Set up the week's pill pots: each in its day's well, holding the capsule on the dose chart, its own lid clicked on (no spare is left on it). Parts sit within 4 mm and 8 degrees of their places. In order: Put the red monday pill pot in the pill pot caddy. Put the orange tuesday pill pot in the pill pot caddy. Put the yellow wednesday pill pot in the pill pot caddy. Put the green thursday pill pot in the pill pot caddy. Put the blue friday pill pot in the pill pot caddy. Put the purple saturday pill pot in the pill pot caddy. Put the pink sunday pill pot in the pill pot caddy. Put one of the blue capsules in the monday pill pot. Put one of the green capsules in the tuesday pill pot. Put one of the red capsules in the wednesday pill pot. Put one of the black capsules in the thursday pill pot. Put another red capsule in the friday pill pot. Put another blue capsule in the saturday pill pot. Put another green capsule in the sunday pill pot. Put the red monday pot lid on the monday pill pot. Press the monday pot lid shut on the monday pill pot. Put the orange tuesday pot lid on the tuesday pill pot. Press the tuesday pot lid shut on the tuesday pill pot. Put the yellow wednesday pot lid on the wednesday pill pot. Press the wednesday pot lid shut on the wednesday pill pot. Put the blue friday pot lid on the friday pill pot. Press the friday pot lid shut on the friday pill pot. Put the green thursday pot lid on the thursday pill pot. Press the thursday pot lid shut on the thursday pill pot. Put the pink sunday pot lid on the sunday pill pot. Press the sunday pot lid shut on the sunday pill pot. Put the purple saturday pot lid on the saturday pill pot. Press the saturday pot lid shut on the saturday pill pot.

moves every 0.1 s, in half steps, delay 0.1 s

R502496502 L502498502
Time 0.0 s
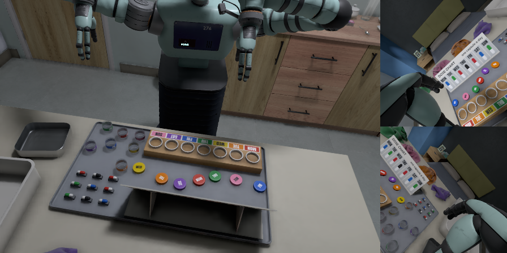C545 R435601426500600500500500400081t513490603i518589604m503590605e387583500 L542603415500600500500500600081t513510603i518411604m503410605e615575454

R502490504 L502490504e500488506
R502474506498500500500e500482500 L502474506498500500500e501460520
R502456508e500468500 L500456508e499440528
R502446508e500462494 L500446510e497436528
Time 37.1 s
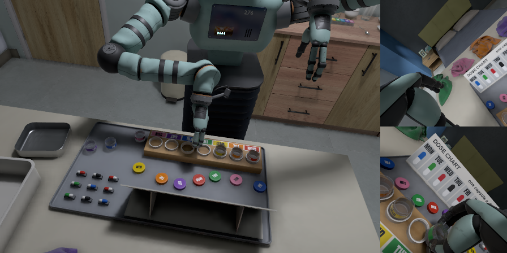C545 R520659395500600500485500401027t513520604i518559605m503561605e448612433 L575583391500600500500500600081t513510603i518411604m503410605e645546441

R518506496
hold
hold
hold
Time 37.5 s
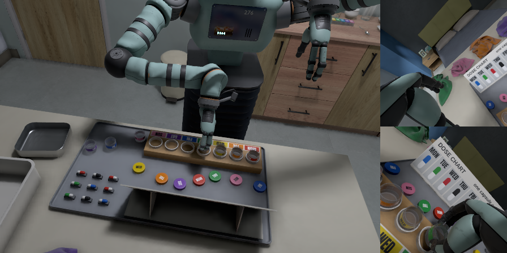C545 R524661394500600500485500401027t513520604i518559605m503561605e454615430 L575583391500600500500500600081t513510603i518411604m503410605e645546441

hold
hold
hold
R498496502e498492498
hold
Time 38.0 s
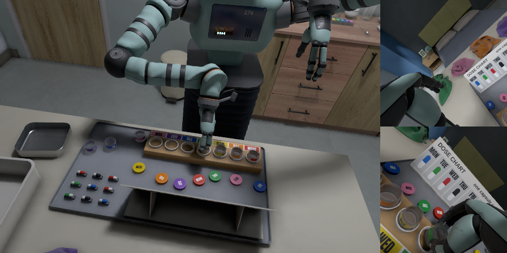C545 R524661394500600500485500401027t513520604i518559605m503561605e454615430 L575583391500600500500500600081t513510603i518411604m503410605e645546441

hold
R500498504
hold
R500502502
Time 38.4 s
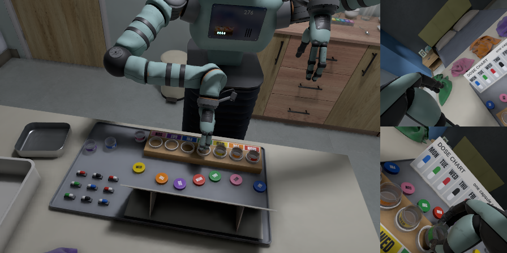C545 R524661394500600500485500401027t513520604i518559605m503561605e453614430 L575583391500600500500500600081t513510603i518411604m503410605e645546441

R504508502
R504514504
R502516504t501514496i499489497m501494498
R500514502t500507499i500495499m500497499
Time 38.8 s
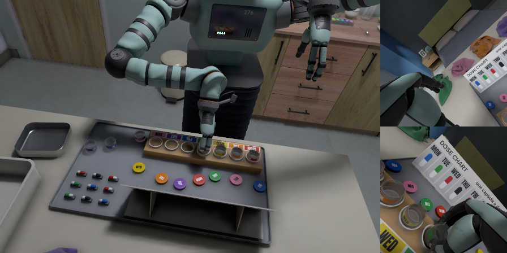C545 R524663394500600500485500401027t513520604i518559605m503561605e454615431 L575583391500600500500500600081t513510603i518411604m503410605e645546441

R500508502t500501500i501500500m499500500
R500502502t500499500i500501500m500501500
R500500502t500499500i500502500m500502500
Rt500499500i500502500m500503500
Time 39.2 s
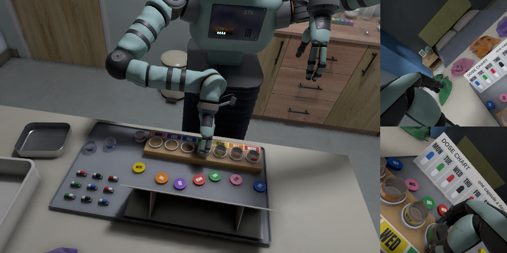C545 R524665394500600500485500401031t513518604i518560605m503562605e454617431 L575583391500600500500500600081t513510603i518411604m503410605e645546441

Rt500498500i500503500m500503500
Rt500495500i500505500m500504500
Rm500502500
hold
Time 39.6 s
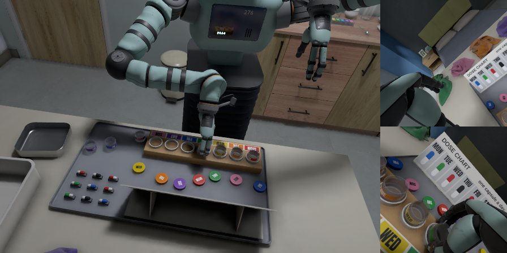C545 R524666394500600500485500401038t513515604i518565605m503566605e454617431 L575583391500600500500500600081t513510603i518411604m503410605e645546441

R500486502t500498500
R498470502t500499500
R482464502t500498500i500502500m501502500
R458466505
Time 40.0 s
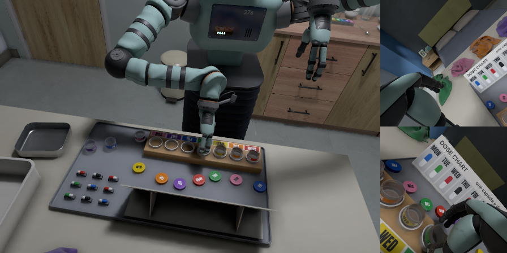C545 R524662394500600500485500401041t513512604i518566605m503566605e454615431 L575583391500600500500500600081t513510603i518411604m503410605e645546441

R434474508m500501500
R412486508
R400494509
R396500509
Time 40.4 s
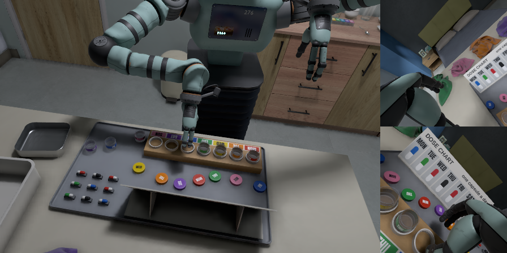C545 R507658395500600500485500401044t513511604i518568605m503568605e441610437 L575583391500600500500500600081t513510603i518411604m503410605e645546441

R398502509
R400502509
R400502509
R400502511
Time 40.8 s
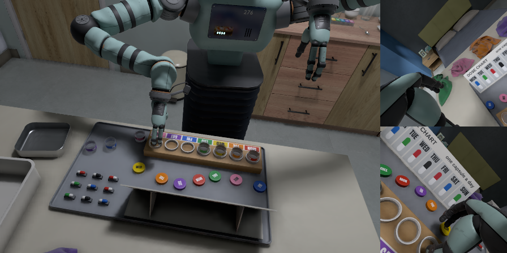C545 R484659397500600500485500401044t513511604i518568605m503568605e425602454 L575583391500600500500500600081t513510603i518411604m503410605e645546441

R400502509e466442565
R400504509
R404504509
R406506509
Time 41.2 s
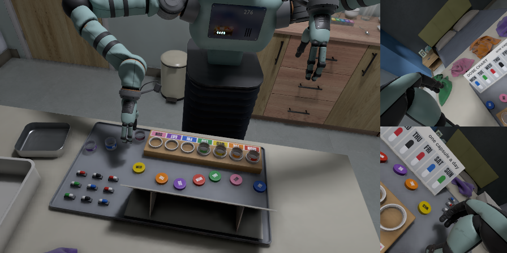C545 R462660398500600500485500401044t513511604i518568605m503568605e417589469 L575583391500600500500500600081t513510603i518411604m503410605e645546441

R422508508
R448512505
R472508503
R492502502
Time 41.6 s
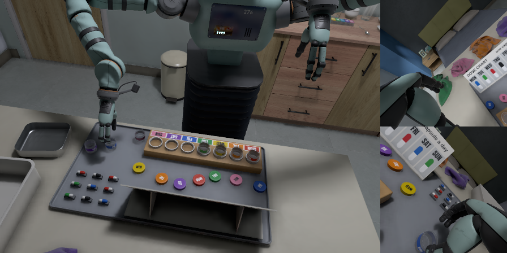C545 R446663399500600500485500401044t513511604i518568605m503568605e415582477 L575583391500600500500500600081t513510603i518411604m503410605e645546441

hold
hold
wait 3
R504496502
hold
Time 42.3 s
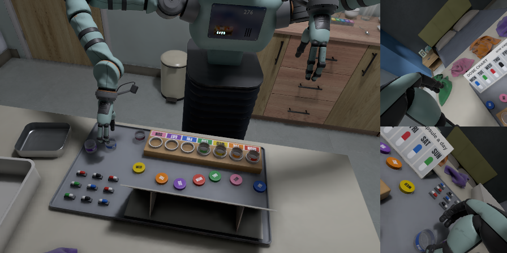C545 R446663400500600500485500401044t513511604i518568605m503568605e415582478 L575583391500600500500500600081t513510603i518411604m503410605e645546441

hold
R502500502
R502516504
R502532504t500503500i500497500m500497500
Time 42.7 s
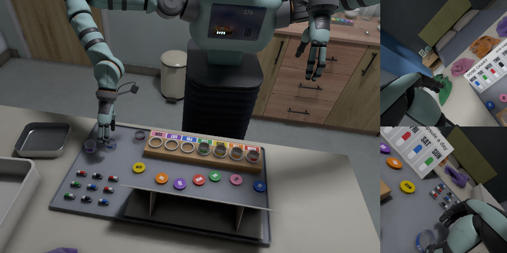C545 R446664400500600500485500401044t513511604i518568605m503568605e415583477 L575583391500600500500500600081t513510603i518411604m503410605e645546441

R502532504t500504500i500498500m500499500
R502526504t501509499i499495500m500498500
R502518502t500504500i500496500m500496500
R502510502t500504500i500495500m500495500
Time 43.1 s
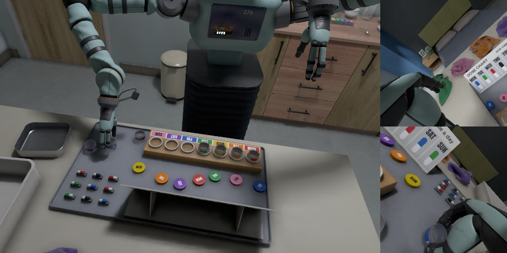C545 R446671400500600500485500401038t513515604i518565605m503566605e415588476 L575583391500600500500500600081t513510603i518411604m503410605e645546441

Rt500503500i500495500m500495500
R502498502i500498500m500495500
Ri500498500m500499500
Rt500510498i500494499m500498499
Rt501516496i499491497m501496498
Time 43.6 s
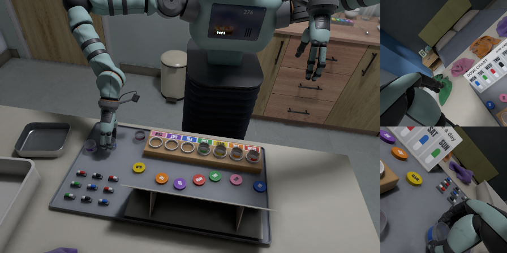C545 R446673400500600500485500401031t513518604i518561605m503562605e415589476 L575583391500600500500500600081t513510603i518411604m503410605e645546441

hold
Rt501513497i499492498m500495499
Rt501510498i500494499
R502494502
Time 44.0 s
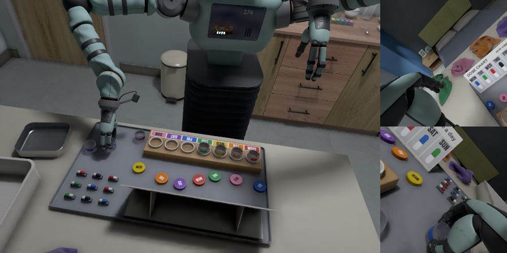C545 R446673400500600500485500401028t513520604i518560605m503562605e415589476 L575583391500600500500500600081t513510603i518411604m503410605e645546441

R502480502i500493499
R506462502
R524446501
R546438499
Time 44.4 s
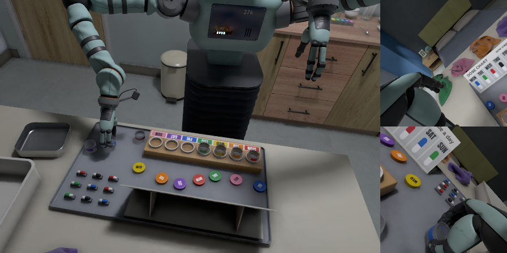C545 R447669400500600500485500401028t513520604i518560605m503562605e415587477 L575583391500600500500500600081t513510603i518411604m503410605e645546441

R570450496t500511498
R590466496
R598480495e516538444
R600490495t501513497i499492499m501495499
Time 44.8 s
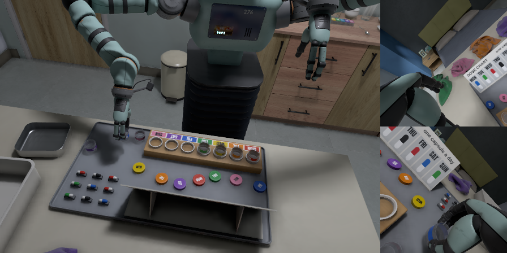C545 R461659399500600500485500401028t513519604i518559605m503561605e416587472 L575583391500600500500500600081t513510603i518411604m503410605e645546441

R600496495t501515496i499491498
R602498495t501516496m501494499
R602498495m500494498
R600498495
